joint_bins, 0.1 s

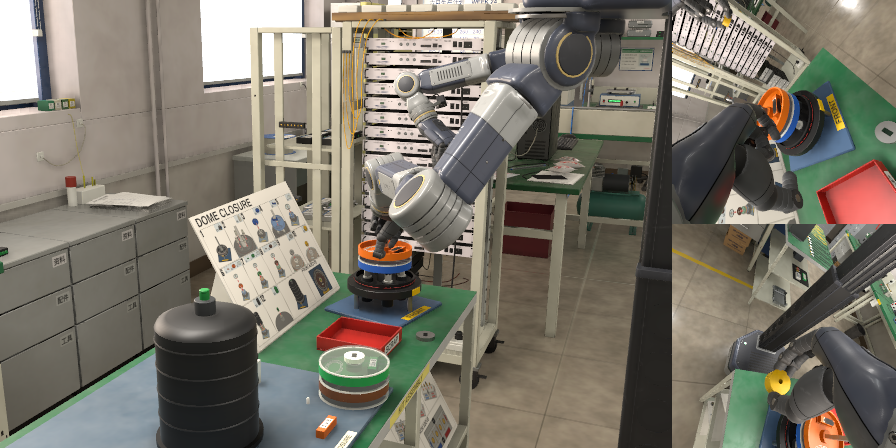R joints 54 86 -105 66 111 -107 -149, 410 -365 287, 0 0 -100, -95 32 0, 24, tips 15 25 124, 23 64 125, 6 64 126, -10 43 56, -22 42 51. L joints 49 43 -101 97 57 -45 -46, 422 3 180, 29 -6 -95, -4 100 -7, 28, tips 16 -17 107, 16 -76 108, 6 -44 74, -10 -40 65, -22 -39 59. Torso joints 770. Base. Camera -111 1341 611, 42 -87 -25, -90 -44 0

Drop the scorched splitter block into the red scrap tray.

128 128 128 128 128 128 128 23 128 128 128 128 128 128 128 128 128 128 128 128 128 128 128 128 128 128 128 128 128 128 74 128 128 128 128 128 128 128 128 128 128 128 128 128 128 128 128 128 128 128
